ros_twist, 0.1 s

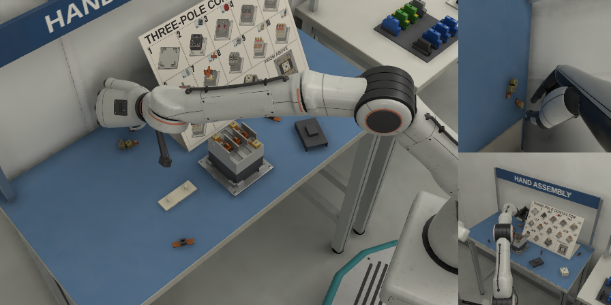R 879 88 48, 28 -63 -72, 92 40 0, 8, tips 22 45 177, 22 88 178, 9 62 106, -14 57 94, -30 55 84. Base. Camera 230 835 1115, 28 -55 -79, -89 -45 0

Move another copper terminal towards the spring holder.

twist: {linear: {x: 0.002, y: 0.002, z: -0.055}, angular: {x: 0.00, y: 0.00, z: 0.00}}
gripper: {position: 0.009}
thumb: {thumb_x: 0.000, thumb_y: 0.000, thumb_z: 0.000}
index: {index_x: 0.000, index_y: 0.000, index_z: 0.000}
middle: {middle_x: 0.000, middle_y: 0.000, middle_z: 0.000}
ring: {ring_x: 0.000, ring_y: 0.000, ring_z: 0.000}
little: {little_x: 0.000, little_y: 0.000, little_z: 0.000}
cmd_vel: {linear: {x: 0.000, y: 0.000}, angular: {z: 0.00}}
